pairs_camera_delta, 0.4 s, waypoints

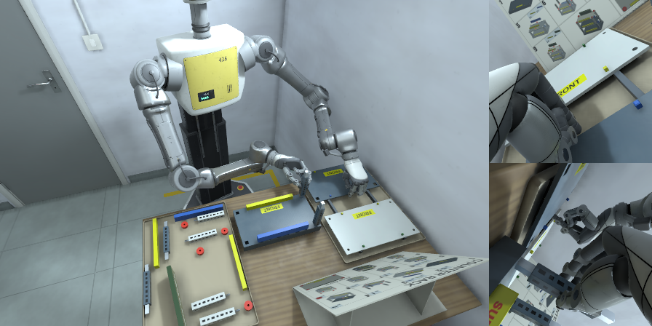R 224 81 991, 30 71 -63, 95 -23 19, 14, tips 16 39 136, 27 69 138, 7 69 139, -11 43 72. L 438 130 1042, 8 83 55, -26 -51 82, 0, tips 22 -47 87, 19 -50 134, 7 -47 80, -11 -44 71. Base. Camera 871, -2 -71 -71

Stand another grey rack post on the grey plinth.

R: position x=+0 y=+7 z=+7 rotation rx=+0.0 ry=-0.1 rz=+0.0 grip=-14 thumb thumb_x=+6 thumb_y=+28 thumb_z=-10 index index_x=-2 index_y=-13 index_z=-4 middle middle_x=-1 middle_y=-13 middle_z=-5 ring ring_x=+0 ring_y=+0 ring_z=+0 | L: rotation rx=+0.0 ry=+0.0 rz=+0.0 thumb thumb_x=+0 thumb_y=+0 thumb_z=+0 index index_x=-1 index_y=-1 index_z=+1 middle middle_x=+0 middle_y=+1 middle_z=+1 ring ring_x=+0 ring_y=+0 ring_z=+0 | base forward=+0 left=+0 turn_left=+0.0
